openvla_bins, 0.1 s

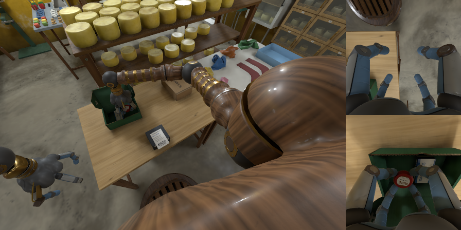R -328 -53 901, -5 46 89, -95 -31 11, 52, tips 0 -37 178, 37 0 178, 0 35 178, -35 0 178. L -484 279 577, 1 54 84, -22 82 -53, 108, tips 0 64 178, 64 0 179, 0 -64 179, -64 0 179. Base. Camera 814, 0 -55 -84

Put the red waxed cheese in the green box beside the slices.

128 134 138 122 130 126 49 128 128 128 128 128 128 128 128 128 128 128 128 128 128 128 128 128 128 142 128 128 128 128 128 128 128 128 128 128 128 128 128 128 128
